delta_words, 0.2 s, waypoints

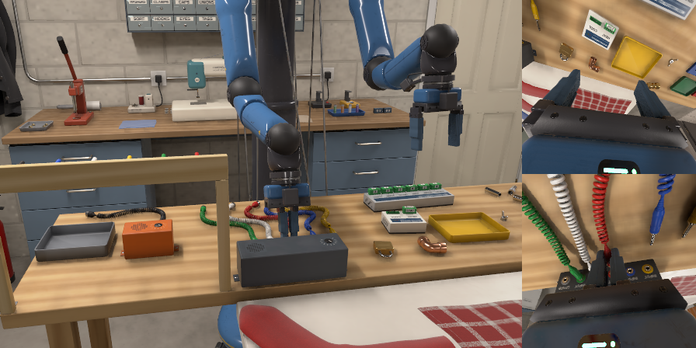R 64 469 880, 6 94 -34, 98 0 18, 11. L 401 273 978, 5 99 -13, 94 0 33, 94. Base. Camera 498, 0 34 94, 100 0 0

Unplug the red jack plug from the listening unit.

R right 10 down 5 away 27 tipaway 5 tipleft 1 close 11 L up 2 away 3 tipaway 0 B499500500
